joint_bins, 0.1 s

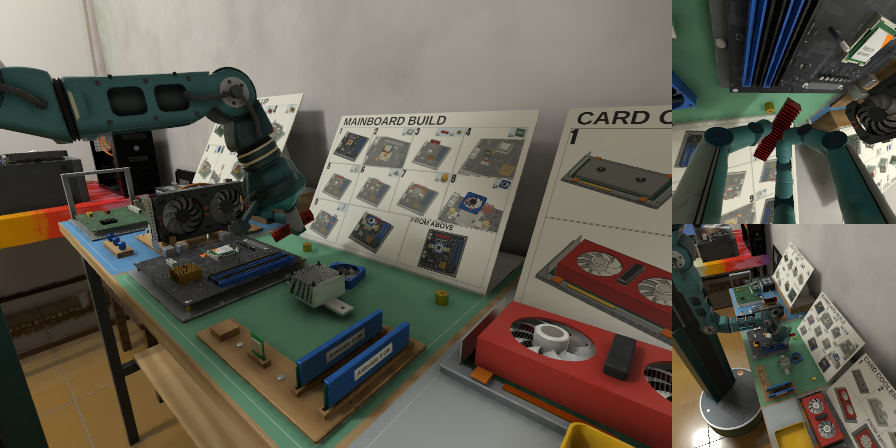R joints -39 -4 99 -7 -71 -77, 338 295 887, 1 70 -71, -59 57 56, 10, tips 0 -25 153, 7 4 147, -7 4 147. Torso joints 811. Base. Camera 480 -314 1060, -8 95 -29, 100 8 -2

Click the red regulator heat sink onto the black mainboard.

123 129 128 125 130 111 0 128 128 128 128 128 128 128 128 128 128 128 128 128
